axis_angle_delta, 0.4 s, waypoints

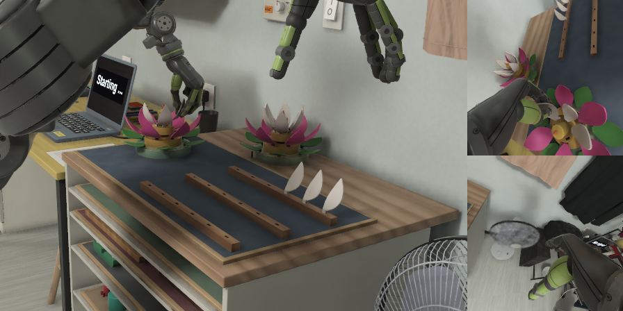R 421 -379 387, 0 -1 -100, 100 0 0, 96, tips 15 -12 123, 21 106 124, 4 106 125, -13 107 122, -28 104 102. L 340 544 123, -18 9 -98, -88 43 20, 0, tips 15 -41 124, 24 -52 126, 6 -53 124, -10 -43 56, -22 -41 51. Base. Camera 199 -1031 493, 17 94 -29, 99 -17 4

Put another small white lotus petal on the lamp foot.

right position: 0.1 0.0 0.0
left position: -0.2 -0.1 -0.4; rotation: -0.42 -0.90 -0.10 7.8; gripper: 0.0; thumb: 0.4 -2.6 -1.2; index: -0.4 1.4 -0.6; middle: -0.1 1.4 -0.8; ring: 0.0 0.1 0.1; little: 0.1 0.1 0.1
base: 0.0 0.0 0.0
